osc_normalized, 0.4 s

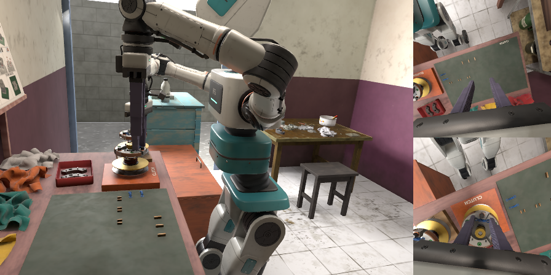R 410 -51 993, 0 0 -100, 44 90 0, 41. L 405 372 1178, 0 0 -100, 8 100 0, 44. Base. Camera 389 1071 1368, -20 -94 -29, -98 19 7

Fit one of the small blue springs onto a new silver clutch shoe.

[-0.001, 0.000, -0.046, 0.000, 0.000, 0.000, 0.36, 0.000, 0.000, 0.000, 0.000, 0.000, 0.000, 0.32, 0.000, 0.000, 0.000]
